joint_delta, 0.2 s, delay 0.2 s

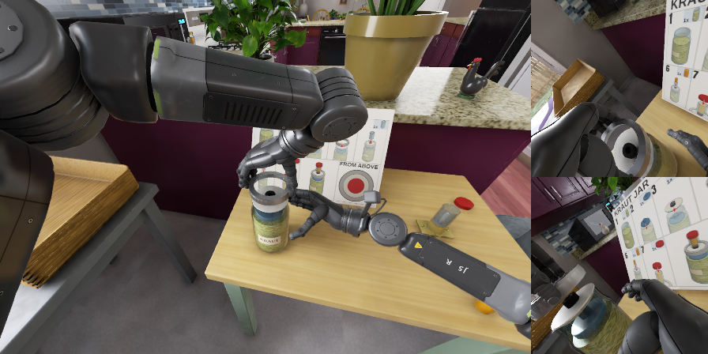R joints 69 42 -71 100 -64 17 -152, 541 16 103, -25 93 -26, 97 26 0, 96, tips 15 -19 119, 21 112 120, 4 113 122, -12 114 118, -28 111 97. L joints 138 5 -114 87 101 -103 137, 532 53 211, 0 0 -100, -39 -92 0, 84, tips 15 2 124, 21 -96 125, 4 -97 125, -13 -92 122, -28 -93 108. Torso joints 131. Base. Camera 210 12 511, 75 12 -65, 13 -99 -3

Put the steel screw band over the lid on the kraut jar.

R552460399503427414593500t500500500i500500500m500500500r500500500l500500500 L494499497503499502510485t502455495i499526501m501514500r501507500l500500500
